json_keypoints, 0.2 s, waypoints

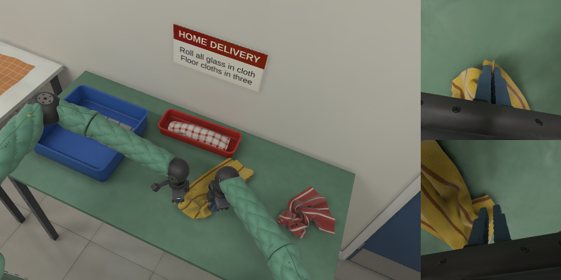R 739 -264 907, -12 12 -99, -71 -70 0, 9. L 702 -120 905, 0 0 -100, 82 57 0, 3. Camera 115 -472 2140, 58 24 -78, 47 -88 8
{"right": {"points": [753.2, -278.3, 1025.2, 749.2, -254.0, 906.8, 728.6, -274.5, 906.9]}, "left": {"points": [701.3, -120.2, 1024.9, 711.3, -113.8, 904.9, 692.5, -126.9, 904.9]}}

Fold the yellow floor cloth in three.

{"right": {"points": [751.4, -273.5, 1002.7, 747.1, -249.5, 884.3, 727.4, -269.1, 884.4]}, "left": {"points": [701.2, -120.0, 1025.0, 711.4, -113.5, 905.0, 692.2, -126.9, 905.0]}}
